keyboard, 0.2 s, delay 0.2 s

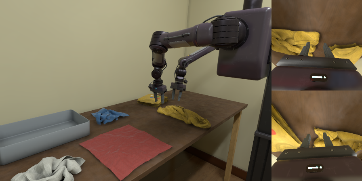R 320 396 1320, -14 98 -15, 71 0 -70, 44. L 177 381 1212, 14 98 14, -71 1 70, 47. Base. Camera 1271, 0 25 97, 100 -2 0

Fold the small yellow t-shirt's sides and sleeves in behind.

R> a2 f17 s2 L> d2 f17 w3
